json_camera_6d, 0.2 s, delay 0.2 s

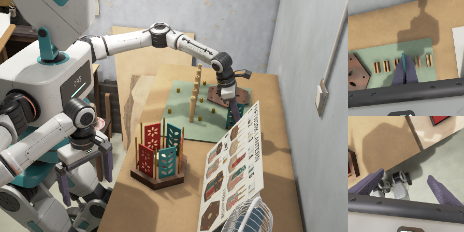R -242 206 1102, -4 83 56, -71 37 -59, 128. L 255 6 1561, 31 78 54, -15 60 -79, 3. Base. Camera 948, 4 -83 -56
{"right": {"position": [-0.242, 0.206, 1.102], "rotation": [0.700, 0.424, -0.574, -0.713, 0.373, -0.594], "gripper": 0.128}, "left": {"position": [0.255, 0.006, 1.561], "rotation": [0.938, -0.164, -0.305, -0.151, 0.599, -0.786], "gripper": 0.003}, "base": [0.000, 0.000, 0.000]}

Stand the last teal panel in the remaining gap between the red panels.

{"right": {"position": [-0.242, 0.206, 1.102], "rotation": [0.700, 0.424, -0.575, -0.713, 0.373, -0.594], "gripper": 0.128}, "left": {"position": [0.243, -0.020, 1.532], "rotation": [0.928, -0.137, -0.346, -0.203, 0.592, -0.780], "gripper": 0.000}, "base": [0.000, 0.000, 0.000]}
